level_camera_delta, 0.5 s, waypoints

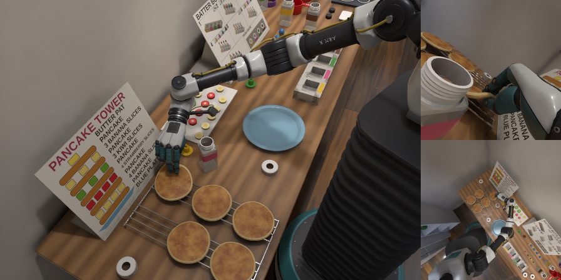R -143 824 566, -12 82 -56, -17 -58 -80, 2, tips 15 34 126, 25 51 126, 7 50 127, -10 40 66, -21 39 60. Base. Camera 1760, -3 77 63, 100 4 0

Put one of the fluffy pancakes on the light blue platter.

R501413466500502500498t500509498i498499498m499496498r500500498l500500499 B500500500
